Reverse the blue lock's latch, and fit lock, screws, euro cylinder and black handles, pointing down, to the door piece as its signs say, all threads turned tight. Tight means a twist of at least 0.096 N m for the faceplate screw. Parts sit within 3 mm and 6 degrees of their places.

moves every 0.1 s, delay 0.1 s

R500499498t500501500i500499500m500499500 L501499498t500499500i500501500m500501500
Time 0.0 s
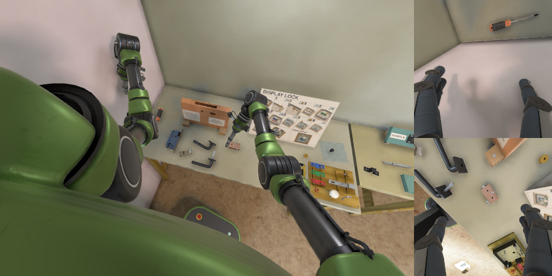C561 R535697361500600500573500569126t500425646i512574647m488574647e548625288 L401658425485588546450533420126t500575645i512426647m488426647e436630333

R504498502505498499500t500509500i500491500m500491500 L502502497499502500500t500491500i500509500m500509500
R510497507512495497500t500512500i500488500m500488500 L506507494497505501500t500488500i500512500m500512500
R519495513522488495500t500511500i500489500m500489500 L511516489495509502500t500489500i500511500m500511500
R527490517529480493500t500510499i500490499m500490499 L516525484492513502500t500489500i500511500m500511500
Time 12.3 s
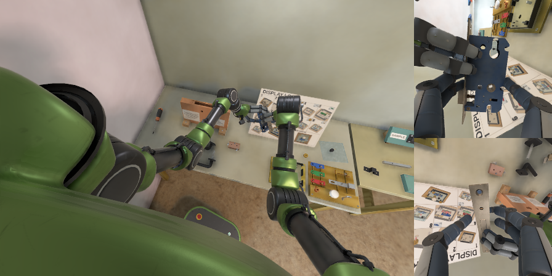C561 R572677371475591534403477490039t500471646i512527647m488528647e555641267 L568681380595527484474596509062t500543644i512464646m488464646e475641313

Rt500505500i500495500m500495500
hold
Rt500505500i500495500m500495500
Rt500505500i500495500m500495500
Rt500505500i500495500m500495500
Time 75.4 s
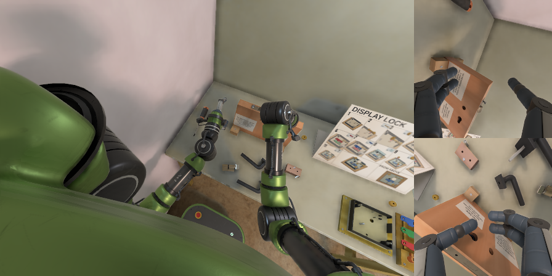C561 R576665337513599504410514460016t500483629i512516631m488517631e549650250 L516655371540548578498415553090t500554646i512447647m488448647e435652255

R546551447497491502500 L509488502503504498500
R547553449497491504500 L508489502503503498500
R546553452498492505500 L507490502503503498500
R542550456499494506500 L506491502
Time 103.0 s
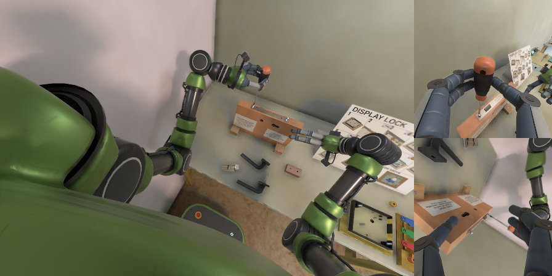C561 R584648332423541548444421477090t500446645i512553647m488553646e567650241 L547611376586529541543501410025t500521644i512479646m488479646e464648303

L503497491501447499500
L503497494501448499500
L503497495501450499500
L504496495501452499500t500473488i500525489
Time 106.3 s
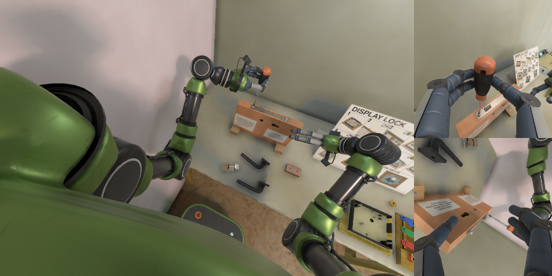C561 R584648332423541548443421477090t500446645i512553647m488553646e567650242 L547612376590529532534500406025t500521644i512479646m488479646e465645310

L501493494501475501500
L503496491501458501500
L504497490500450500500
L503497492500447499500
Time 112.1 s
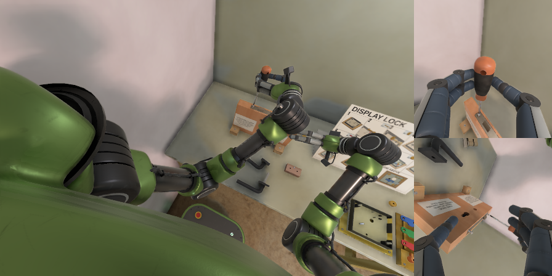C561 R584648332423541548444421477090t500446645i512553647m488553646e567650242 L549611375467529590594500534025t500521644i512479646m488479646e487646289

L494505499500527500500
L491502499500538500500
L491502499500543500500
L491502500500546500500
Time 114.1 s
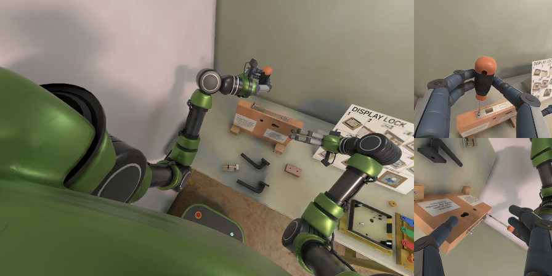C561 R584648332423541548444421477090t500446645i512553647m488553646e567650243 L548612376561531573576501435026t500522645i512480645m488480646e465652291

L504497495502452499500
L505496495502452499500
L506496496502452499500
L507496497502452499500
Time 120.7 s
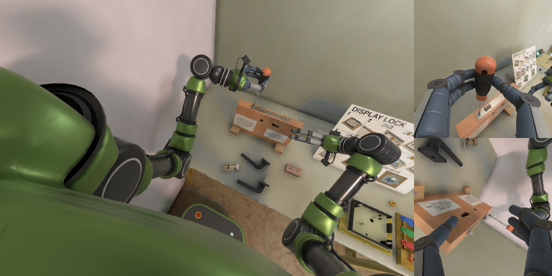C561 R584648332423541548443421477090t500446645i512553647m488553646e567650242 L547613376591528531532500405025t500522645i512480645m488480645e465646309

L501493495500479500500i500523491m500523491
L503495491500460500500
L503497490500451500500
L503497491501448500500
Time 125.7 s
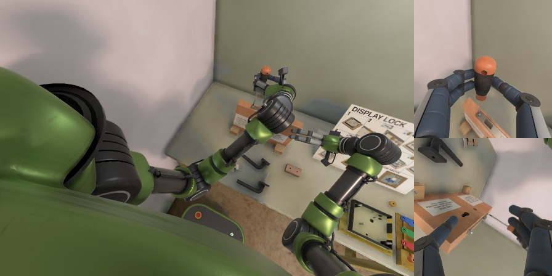C561 R584648332423541548444421477090t500446645i512553647m488553646e567650242 L549612375474530592596501527026t500522644i512480646m488480646e486646288

hold
L498499499
hold
hold
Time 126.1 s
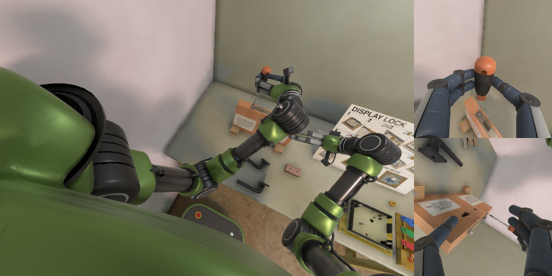C561 R584648332423541548444421477090t500446645i512553647m488553646e567650242 L549611374467530590594500535026t500522644i512480646m488480646e488645289

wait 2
L499499499501500500500
L499500499
L499504499502500499500
L498507500501502499500
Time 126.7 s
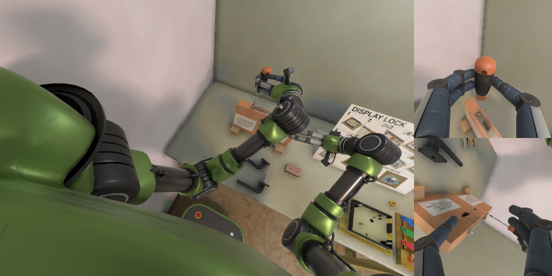C561 R584648332423541548444421477090t500446645i512553647m488553646e567650242 L549611374467529590594500535026t500522644i512480646m488480646e487646288

L496508500501513500500
L494505499500527500500
L492502499500537500500
L490502499500543500500
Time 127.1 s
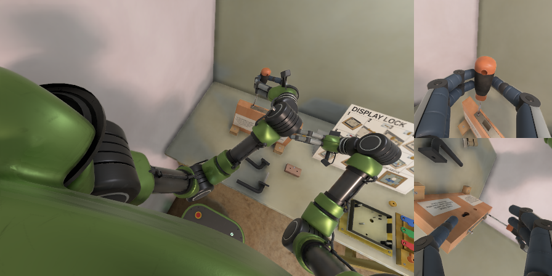C561 R584648332423541548444421477090t500446645i512553647m488553646e567650242 L549613375482528594598500519025t500522644i512480646m488480646e478649287

L490502500500545500500
L491502501500545500500
L493502502500546499500
L493502502500546499500
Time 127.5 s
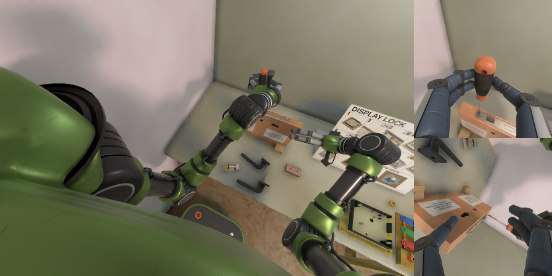C561 R584648332423541548444421477090t500446645i512553647m488553646e568650243 L548613375527529592596500472025t500522644i512480646m488480646e465653286

L493502503500550499500
L493502505500555500500
L493502506500557500500
L493501507500554499500
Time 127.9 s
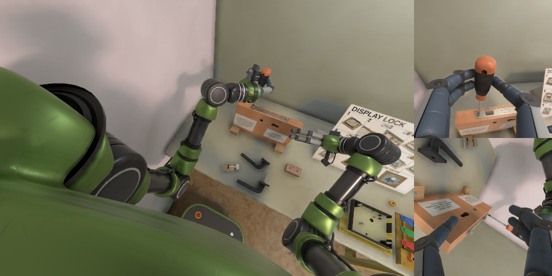C561 R584648333423541548444421477090t500446645i512553647m488553646e568650243 L548614376570529565568500427025t500522644i512480646m488480646e464651297

L493498505500543499500
L494494503500527499500
L497492499500504500500
L500493495500479500500
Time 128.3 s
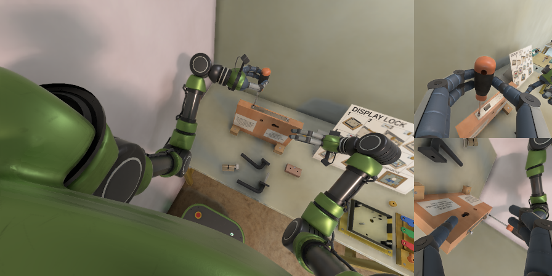C561 R584648332423541548444421477090t500446645i512553647m488553646e567650242 L547613376591528529531499405025t500522644i512480646m488480646e465645309

L503495491500460501500
L503497490500451500500
L503497491501448500500
L503497493501448499500
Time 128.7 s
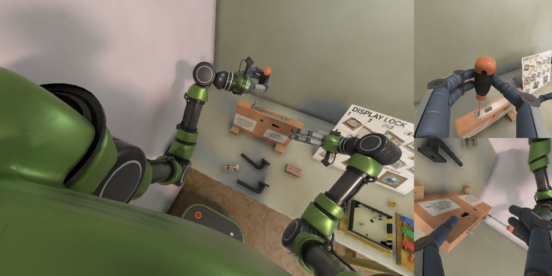C561 R584648332423541548443421477090t500446645i512553647m488553646e567650242 L548612376572530562565500424025t500522644i512480646m488479646e464651294

L504497495502450499500
L504496495502452498500
L505495495502453499500
L506495495502453499500
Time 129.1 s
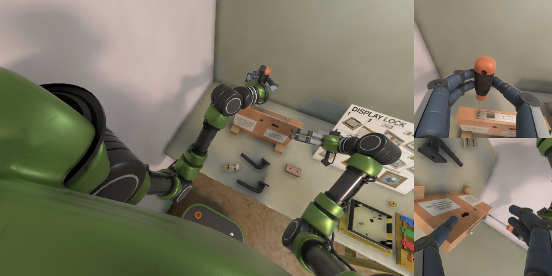C561 R584648332423541548444421477090t500446645i512553647m488553646e567650242 L548613376530530591595500469025t500522644i512480646m488480646e468652286

L507496496502452499500
L506496496502456499500
L505496497501463499500
L503496497501474499500
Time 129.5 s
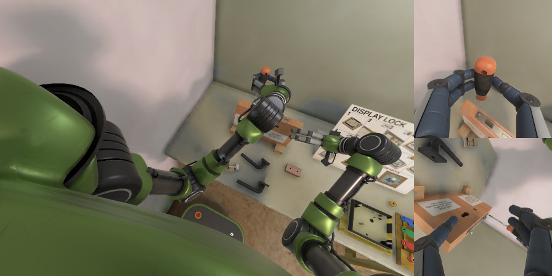C561 R584648332423541548444421477090t500446645i512553647m488553646e567650242 L549612375483529594598500518025t500522644i512480646m488479646e482648288

hold
hold
hold
hold
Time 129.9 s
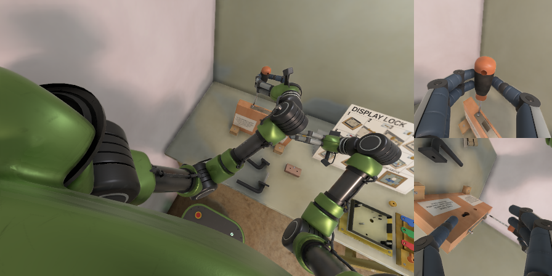C561 R584648332423541548444421477090t500446645i512553647m488553646e567650242 L549611374467529590594499534025t500522644i512480646m488479646e487646288

hold
hold
L499503500
L498507500499502500500
L496508499499514501500
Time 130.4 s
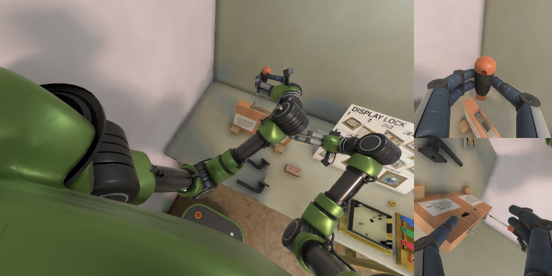C561 R584648332423541548444421477090t500446645i512553647m488553646e567650242 L549612375467529590594499534025t500522644i512480646m488479646e487646288

L494505499499527501500
L492502499500537500500
L491502499500542500500
L491502500500545500500
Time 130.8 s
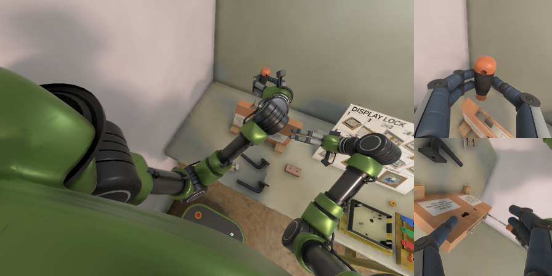C561 R584648332423541548444421477090t500446645i512553647m488553646e567650243 L549613375498529596600501502025t500522644i512480646m488480646e474651286

L491502501500546500500
L492502502500546499500
L492502502500546499500
L493502503500550499500
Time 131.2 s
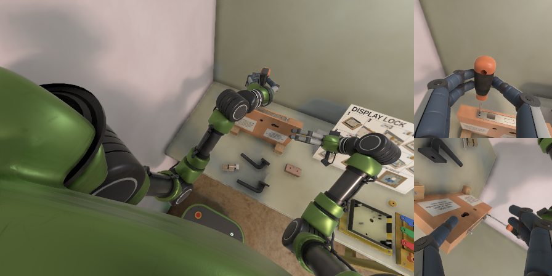C561 R584648332423541548444421477090t500446645i512553647m488553646e567650243 L548614376543529585589500455025t500522644i512480646m488480646e464653287

L493502505500555500500
L493501506500556500500
L493501507500554499500
L493498505500543499500
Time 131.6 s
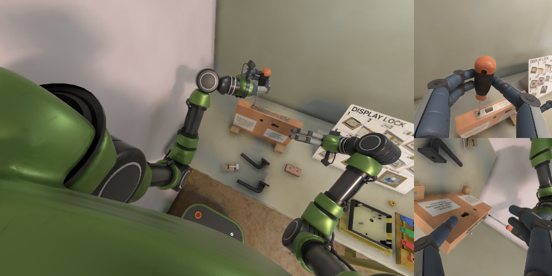C561 R584648332423541548443421477090t500446645i512553647m488553646e568650243 L548614376583529548550500413025t500522644i512480646m488479646e464649302

L494494503500527499500
L497492499500504500500
L501493495500479500500
L503495491500461501500
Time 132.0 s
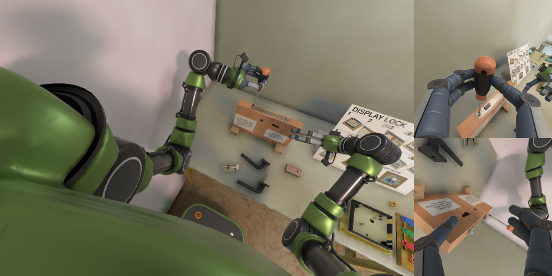C561 R584648332423541548444421477090t500446645i512553647m488553646e567650241 L547612376589529535537500407025t500522644i512480646m488479646e465646307

L503497490500451500500
L503497491501447500500
L503497493501447499500
L504496494502449499500
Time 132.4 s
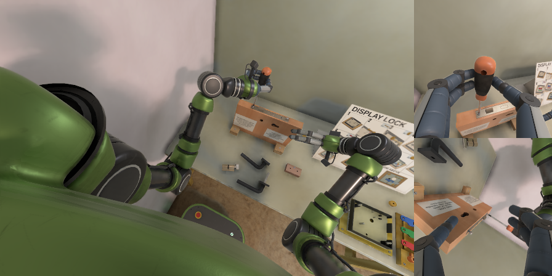C561 R584648332423541548444421477090t500446645i512553647m488553646e567650243 L548613376557531576580501440025t500522644i512480646m488479646e464652291

L504496495502452499500
L505496495502453499500
L506496496502452499500
L507496496502451499500
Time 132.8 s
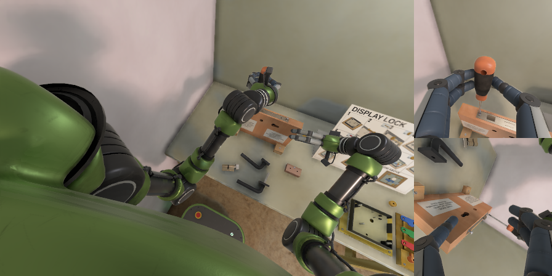C561 R584648332423541548444421477090t500446645i512553647m488553646e567650242 L548613375511530595599501488025t500522644i512480646m488479646e471651286

L507495497502456499500
L505495497501464499500
L503496497501475499500
hold
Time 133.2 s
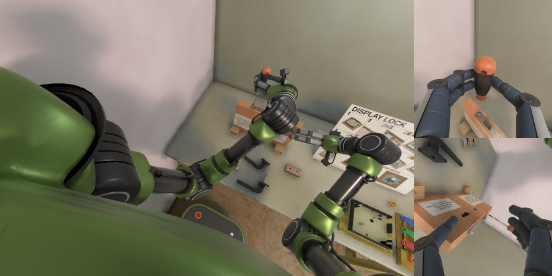C561 R584648332423541548444421477090t500446645i512553647m488553646e567650242 L549612375472530591595500530025t500522644i512480646m488479646e485646288

hold
hold
hold
hold
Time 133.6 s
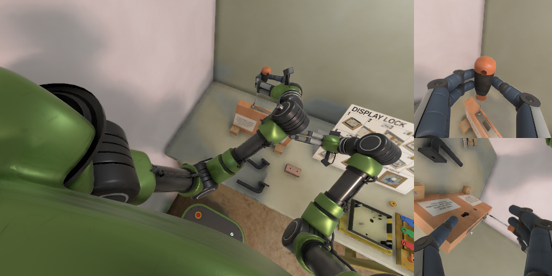C561 R584648332423541548444421477090t500446645i512553647m488553646e567650242 L549612374467529590594500535025t500522644i512480646m488479646e488645289

hold
L499503500
L498507499500502500500
L496508499500514500500
L494506499500527500500
L491502499500538500500
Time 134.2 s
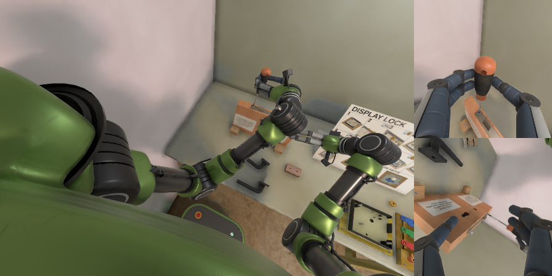C561 R584648332423541548444421477090t500446645i512553647m488553646e567650242 L549613375473529592596500528025t500522644i512480646m488479646e482648287

L490502499500543500500
L491502500500545500500
L492502501500545500500
L492502502500545500500
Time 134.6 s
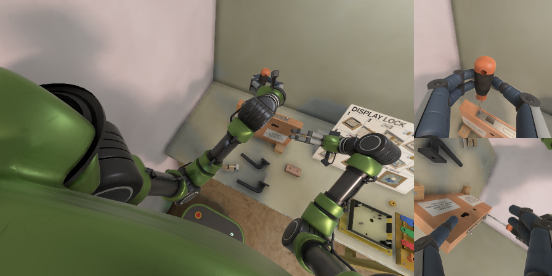C561 R584648332423541548444421477090t500446645i512553647m488553646e567650243 L549614375516529594599501483025t500522644i512479646m488480646e468652286

L493502502500546499500
L493502503500550499500
L493502505500555500500
L492502506500556500500
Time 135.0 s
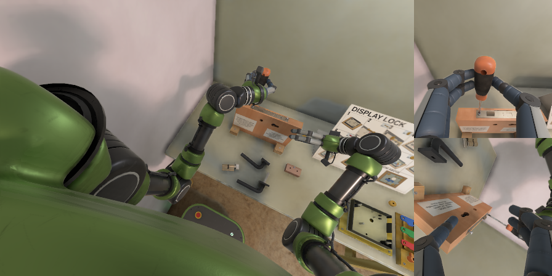C561 R584648332423541548444421477090t500446645i512553647m488553646e567650243 L548614376559530575578500438025t500522644i512480646m488479646e463652293

L492501507500554499500
L493498505500543499500
L494494503500527499500
L498492499500504500500
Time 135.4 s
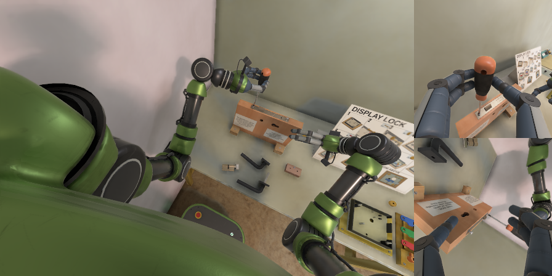C561 R584648332423541548443421477090t500446645i512553647m488553646e567650242 L547614376590529534535500406025t500522644i512479646m488479646e465646309

L501493495500479500500
L503495491500461501500
L503497490500451500500
L503497491501448500500
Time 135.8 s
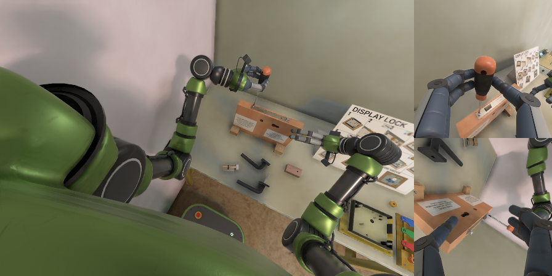C561 R584648332423541548443421477090t500446645i512553647m488553646e567650242 L548613376581530551553500415025t500522644i512479646m488479646e464650298

L503497493501448499500
L504497495501449499500
L504496495502451499500
L505496495502452499500
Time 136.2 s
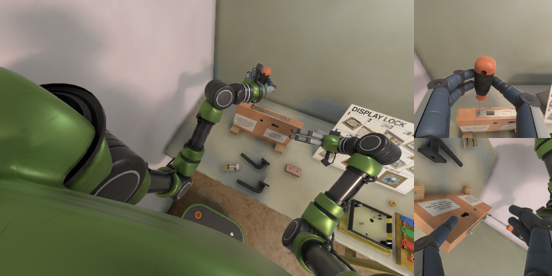C561 R584648332423541548444421477090t500446645i512553647m488553646e567650242 L548613376541531586590501457025t500522644i512479646m488479646e466652287

L506496495502452499500
L507496496502452499500
L507496497502456499500
L505495497502463499500
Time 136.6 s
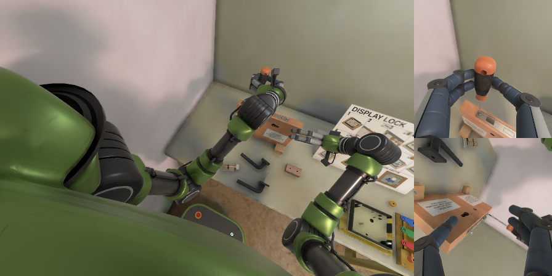C561 R584648332423541548444421477090t500446645i512553647m488553646e567650242 L549613375493530595600501507025t500522644i512479646m488479646e479649287

L503495497501475499500
L500496498
hold
hold
